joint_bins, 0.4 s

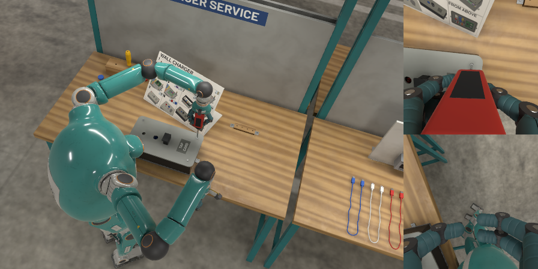R joints 75 112 -38 118 -59 104 1, 291 -396 320, 1 0 -100, -83 -56 -1, 15, tips 0 -17 129, 12 15 130, -12 15 130. L joints 105 31 -68 72 -82 101 22, 496 9 237, -1 2 -100, 74 -67 -3, 35, tips 0 25 144, 12 -27 146, -12 -27 146. Torso joints 481. Base. Camera -111 -962 1737, 32 49 -81, 89 -45 8

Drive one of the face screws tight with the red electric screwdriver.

128 128 128 128 128 128 128 30 128 128 128 128 128 128 128 128 128 130 129 129 128 128 129 131 40 128 128 128 128 128 128 128 128 128 128 128 128 128
